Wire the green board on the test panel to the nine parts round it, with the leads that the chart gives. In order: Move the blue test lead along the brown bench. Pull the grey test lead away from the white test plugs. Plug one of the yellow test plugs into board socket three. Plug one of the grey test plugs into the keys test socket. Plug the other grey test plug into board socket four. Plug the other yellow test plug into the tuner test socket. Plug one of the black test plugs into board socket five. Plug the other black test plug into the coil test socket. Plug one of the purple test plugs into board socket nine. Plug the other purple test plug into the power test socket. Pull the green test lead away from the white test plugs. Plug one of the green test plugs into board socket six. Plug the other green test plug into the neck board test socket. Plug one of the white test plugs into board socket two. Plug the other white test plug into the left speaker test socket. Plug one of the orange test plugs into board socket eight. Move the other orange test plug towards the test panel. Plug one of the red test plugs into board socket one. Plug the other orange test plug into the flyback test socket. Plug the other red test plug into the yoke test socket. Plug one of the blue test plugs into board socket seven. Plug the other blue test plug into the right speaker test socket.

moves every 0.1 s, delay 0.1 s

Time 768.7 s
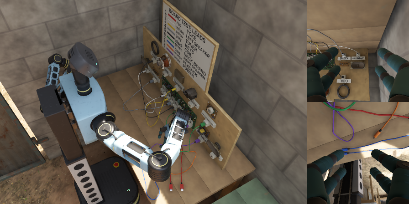C549 R510788430465594496512500401045t519470631i519530631m481530631r481470631e502725362 L383784568570567526465500594066t518541631i519459631m481459631r481541631e347778484

hold
hold
R499499498500506499500
R498498496500511498500
R498497496500512498500
R498498497500510498500
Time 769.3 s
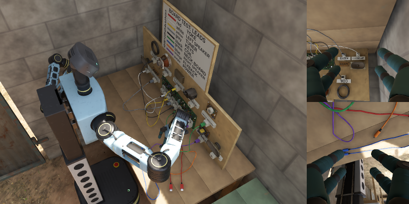C549 R510788430466594498506500400045t519470631i519530631m481530631r481470631e501726361 L383784568570567526465500594066t518541631i519459631m481459631r481541631e347778484

hold
hold
hold
hold
hold
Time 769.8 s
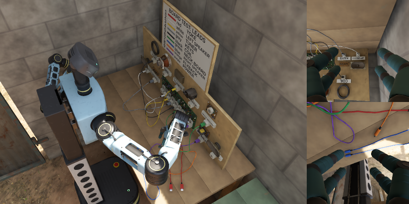C549 R510788429467594501497500400045t519470631i519530631m481530631r481470631e499726359 L383784568570567526465500594066t518541631i519459631m481459631r481541631e347778484

hold
B500500495
B500500482
B500500464
B500500449
B501499439
R499499499 B501499437
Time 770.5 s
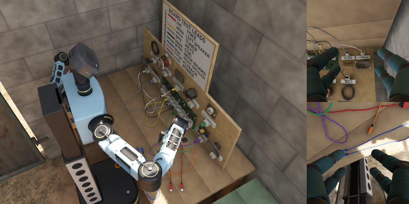C549 R507788420467594504488500401045t519470631i519530631m481530631r481470631e491726351 L394784569572567519474500597066t518541631i519459631m481459631r481541631e351778489

B501500443
B500500456
B500500474
hold
hold
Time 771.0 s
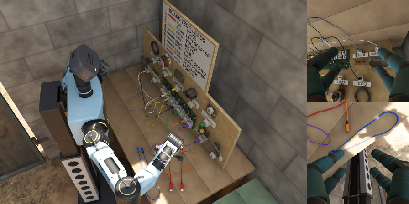C549 R501787402469594510471500404045t519470631i519530631m481530631r481470631e472726336 L416784569574567506492500600066t518541631i519459631m481459631r481541631e359778498

hold
hold
hold
R503505501
R507511503
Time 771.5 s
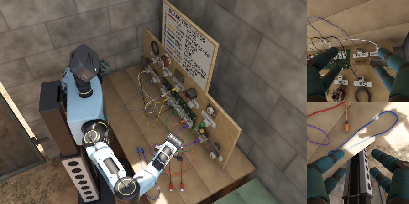C549 R501787402469594510471500404045t519470631i519530631m481530631r481470631e472726336 L416784569574567506492500600066t518541631i519459631m481459631r481541631e359778498

R516523507
R523534510
R529542512
R530544512500500499500
R526538510
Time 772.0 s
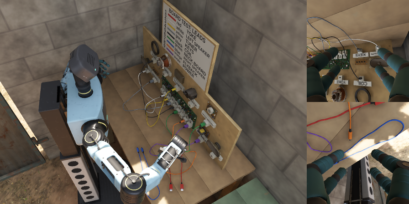C549 R507796404468594509471499404045t519470631i519530631m481530631r481470631e478727341 L416784569574567506492500600066t518541631i519459631m481459631r481541631e359778498

R519528507
R511517504
hold
hold
hold
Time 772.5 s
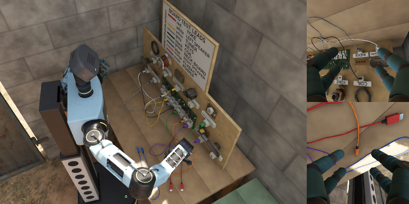C549 R515807407468594509471500404045t519470631i519530631m481530631r481470631e485730347 L416784569574567506492500600066t518541631i519459631m481459631r481541631e359778498

hold
R498501501501500501500t500506500i500494500m500494500r500506500
R497502501502501504500t500503500i500496500m500496500r500504500
R494506502503502509500t500512497i500481495m500482495r500519495
R491509503504503513500t500505500i500495500m500495500r500505500
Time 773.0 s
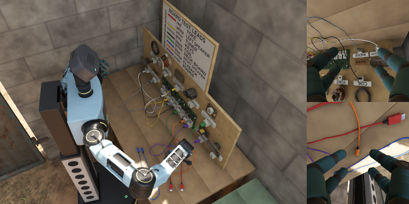C549 R514808407467594511470500405037t519473631i519527631m481526631r481474631e485730347 L416784569574567506492500600066t518541631i519459631m481459631r481541631e359778498

R489513504506503518500i500496501m500497501r500504501
R487515505507504521500t500502502i500501502m500501502r500499502e511513514
R486517506508504523500t500507498i500488497m500489497r500511497
R486518505509504524500t500518493i500472487m500473488r500527488
R486519505509504524500t500500501i500501500m500501500r500499500
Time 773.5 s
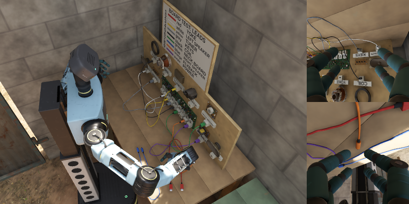C549 R510813409445581520466500406016t519483630i519515630m481515629r481485630e488735351 L416784569574567506492500600066t518541631i519459631m481459631r481541631e360777497

R486519505509505523500m500509503r500491503
R486519505509504521500t500491504m500512505
R488519505508504517500
R490518503506503513500
R492516502504502508500
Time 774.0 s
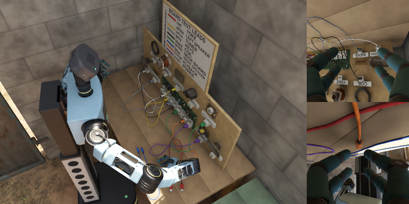C549 R504820411425558532461500408021t519481631i519518631m481518631r481482631e492745359 L416784569574567506492500600066t518541631i519459631m481459631r481541631e360777497

R494513501502501505500
R496509501
R498505501
hold
hold
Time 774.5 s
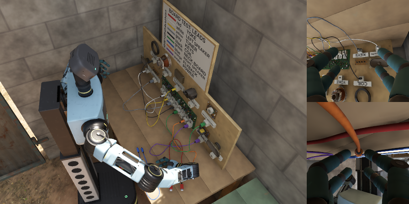C549 R503824412422553534460500408022t519481631i519519631m481519631r481481631e492750362 L416784569574567506492500600066t518541631i519459631m481459631r481541631e360777497

hold
R499501500t500506500i500496500m500495500r500504500
R499502500
R499503500t500506500i500496500m500495500r500504500
Rt500506499i500495500m500495500r500504500
Rt500506499m500495500r500504500
Rt500506500i500495500m500495500r500504500
